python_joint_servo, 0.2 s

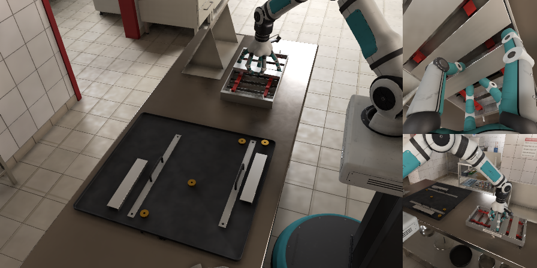R joints 41 47 84 3 47 -134, 535 -403 55, 5 1 -100, 0 100 1, 40, tips 0 -28 146, 90 -31 145, 16 22 146, -16 23 145, -89 -30 145. Torso joints 742. Base. Camera 278 907 933, 27 -67 -69, -94 -34 -4
arm.servo_j([0.721, 0.813, 1.474, 0.060, 0.824, -2.335])
arm.gripper.move(0.040)
arm.move_thumb(0.000, -0.028, 0.146)
arm.move_index(0.090, -0.031, 0.145)
arm.move_middle(0.016, 0.022, 0.146)
arm.move_ring(-0.016, 0.023, 0.145)
arm.move_little(-0.089, -0.030, 0.145)
torso.move(0.742)
base.move(0.000, 0.000, 0.000)

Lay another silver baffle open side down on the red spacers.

arm.servo_j([0.715, 0.842, 1.442, 0.036, 0.854, -2.311])
arm.gripper.move(0.025)
arm.move_thumb(0.000, -0.017, 0.141)
arm.move_index(0.089, -0.029, 0.145)
arm.move_middle(0.016, 0.011, 0.142)
arm.move_ring(-0.016, 0.014, 0.142)
arm.move_little(-0.089, -0.029, 0.145)
